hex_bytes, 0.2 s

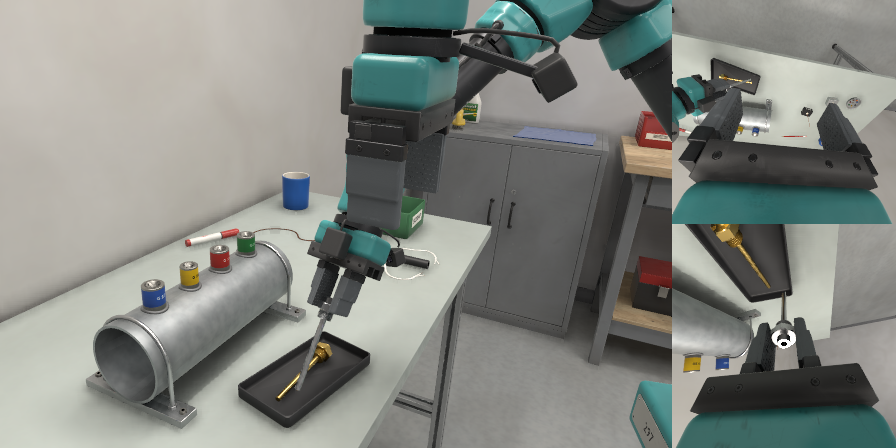R 6 344 608, -32 85 -42, 79 -1 -62, 26. L 55 117 389, 0 100 0, -44 0 -90, 94. Camera 1305, 1 35 94, 100 -4 0

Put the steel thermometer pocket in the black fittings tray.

8247FD8238127FB806C7C800800800800800800000
